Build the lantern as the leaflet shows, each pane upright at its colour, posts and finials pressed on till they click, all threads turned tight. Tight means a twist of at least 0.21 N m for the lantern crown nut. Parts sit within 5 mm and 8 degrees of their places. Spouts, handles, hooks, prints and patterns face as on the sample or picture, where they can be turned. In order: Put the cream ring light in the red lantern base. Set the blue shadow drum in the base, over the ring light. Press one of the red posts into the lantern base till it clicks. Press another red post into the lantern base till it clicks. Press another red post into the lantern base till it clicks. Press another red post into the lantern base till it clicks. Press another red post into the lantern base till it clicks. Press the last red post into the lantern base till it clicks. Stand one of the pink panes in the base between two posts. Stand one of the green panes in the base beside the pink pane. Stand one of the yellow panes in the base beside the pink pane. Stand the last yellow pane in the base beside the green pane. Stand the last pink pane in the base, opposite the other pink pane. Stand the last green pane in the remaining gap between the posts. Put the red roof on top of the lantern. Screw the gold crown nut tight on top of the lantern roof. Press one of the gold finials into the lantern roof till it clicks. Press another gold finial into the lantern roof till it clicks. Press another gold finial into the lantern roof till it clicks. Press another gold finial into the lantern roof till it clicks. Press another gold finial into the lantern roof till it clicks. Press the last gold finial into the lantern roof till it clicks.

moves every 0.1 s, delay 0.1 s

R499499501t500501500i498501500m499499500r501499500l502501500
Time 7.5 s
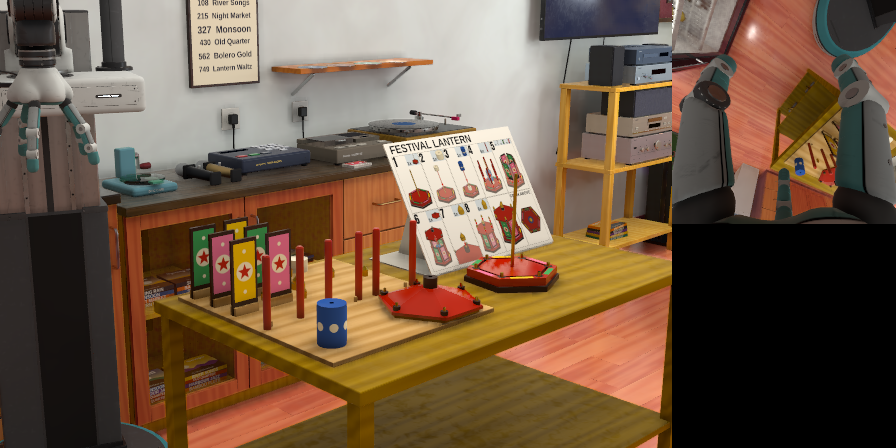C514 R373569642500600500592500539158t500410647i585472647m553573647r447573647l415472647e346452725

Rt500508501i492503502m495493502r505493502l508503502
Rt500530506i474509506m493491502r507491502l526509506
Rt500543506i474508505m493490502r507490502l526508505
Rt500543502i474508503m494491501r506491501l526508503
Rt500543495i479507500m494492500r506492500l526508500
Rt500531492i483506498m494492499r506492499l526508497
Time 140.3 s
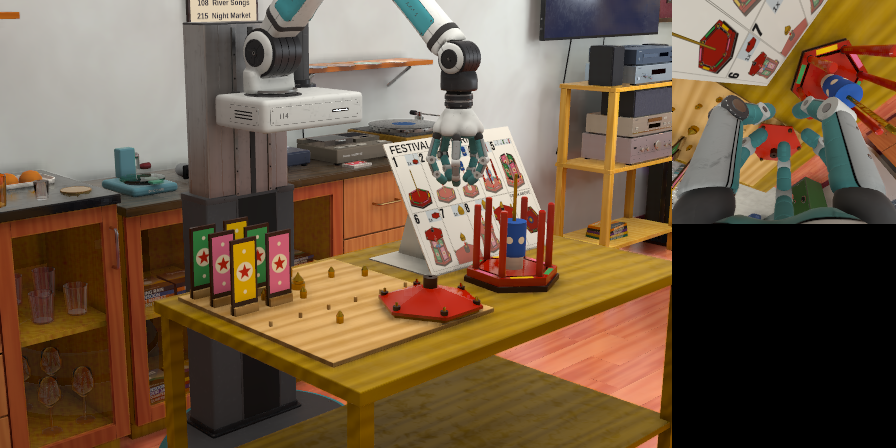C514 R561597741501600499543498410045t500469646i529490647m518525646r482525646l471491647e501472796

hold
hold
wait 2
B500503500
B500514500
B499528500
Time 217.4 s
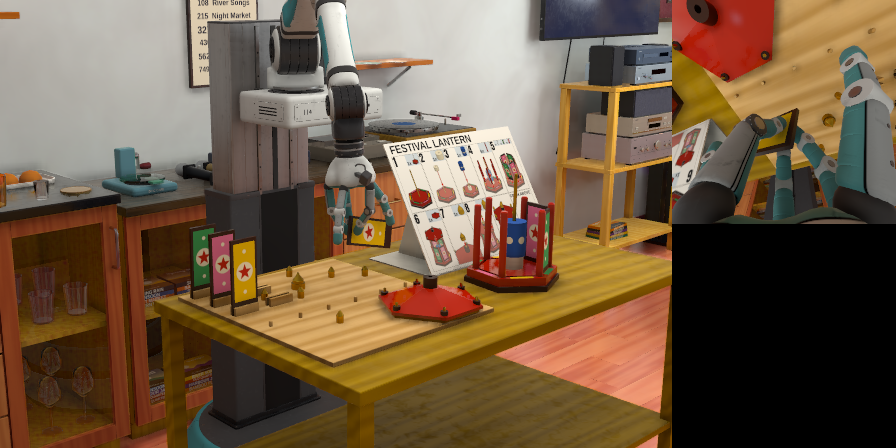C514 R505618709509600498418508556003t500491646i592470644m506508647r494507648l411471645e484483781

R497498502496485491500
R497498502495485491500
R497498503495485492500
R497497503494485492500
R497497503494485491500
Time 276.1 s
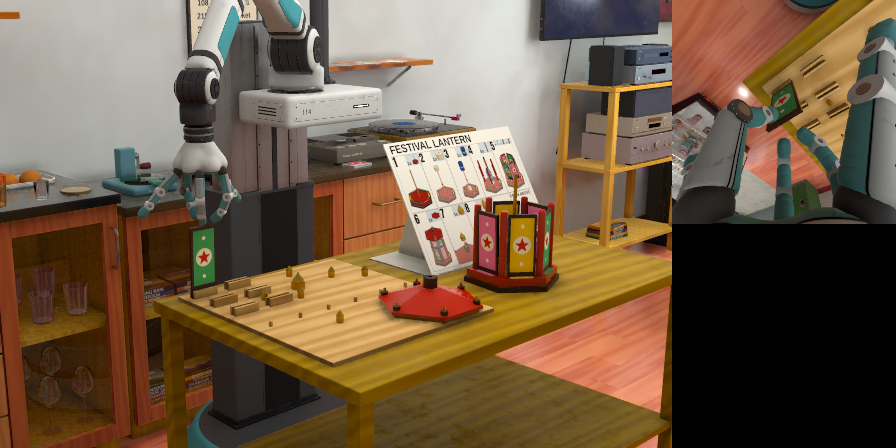C514 R429609703500600500567500425034t500475646i611464631m514520646r486520647l387463629e451485781

R500511502r503496500
R500516502t500505500m497496500r503495500
R500517501t500505500m497496500r503495500
R500512501t500505500m497496500r503495500
R500507502t500505500m497496500r504495500
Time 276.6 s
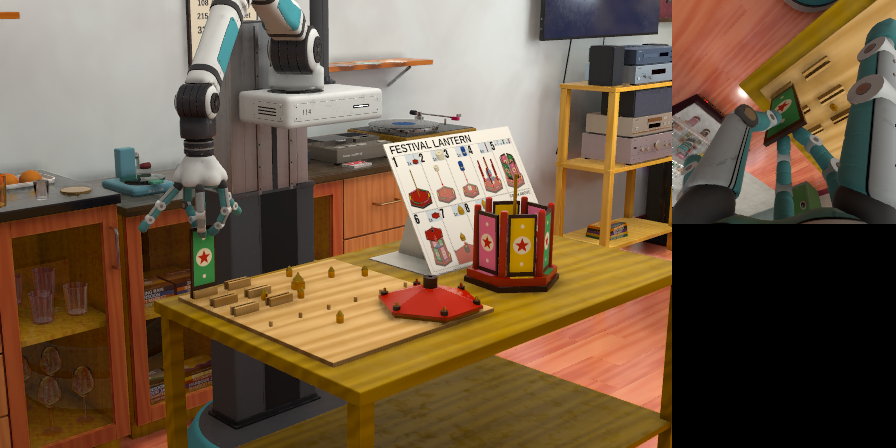C514 R429617702500600500567500425018t500483647i611464631m510515647r490513647l387463629e450489778

Rt500505500m497495500r504495500
Rt500505500m497495500r504495499
R500499501t500505500m497495500r504495499
Rt500505500m496495499r505494501
Rt500500499m495495500r502498501
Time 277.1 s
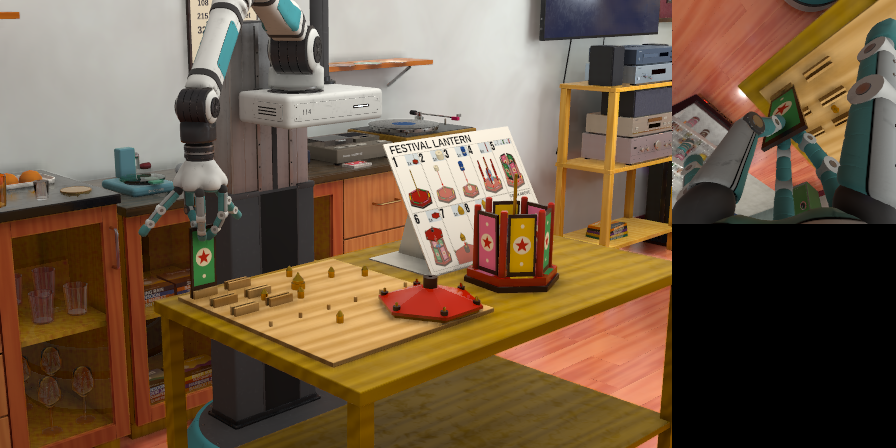C514 R429618703500600500567500425006t500489647i611464631m507509648r494508649l387463629e450490778

Rt500499499m494494501r501499498
Rt500506497i501500499m496496496r505494495l501500501
Rt500512494i499500501m494492492r509490493l505501504
Rt500517491i496501504m491489488r512486491l506502505
Rt500517490i494502505r512485489l506502505
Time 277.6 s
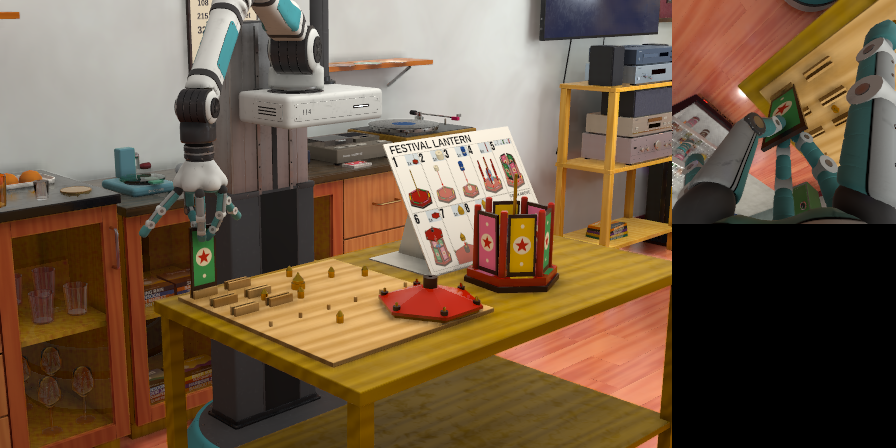C514 R429618703500600500567500425003t500490647i609464632m506507647r494507649l391464632e450490778

Ri493502506l506502505
Ri494502505l506502505
R500498501i494502504l506502504
R500496501i496501503l506502504
R500493501t500515491r511485489l506502504
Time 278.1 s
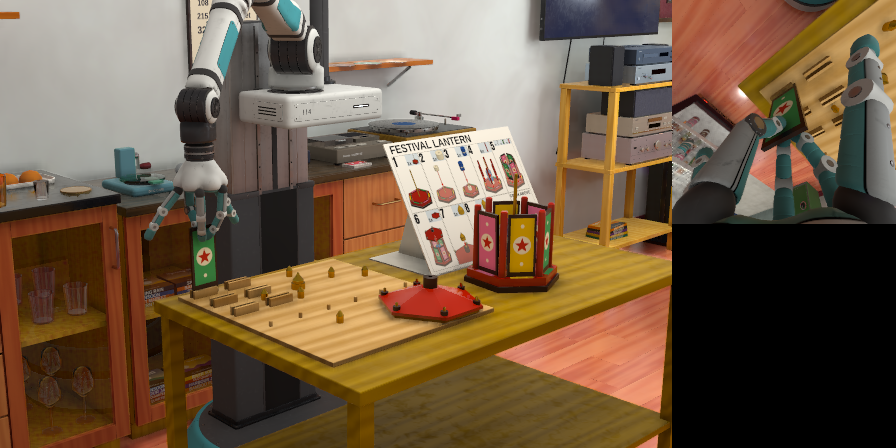C514 R429618703500600500567500425002t500490647i600467640m506507647r495506649l400467639e450489778

R501489502i497501502l507502504
R501480502i499500500l507502504
R503471503m491490491l506502503
R513464505500498500500i499501501l505502503
R524461509500497500500i496502503
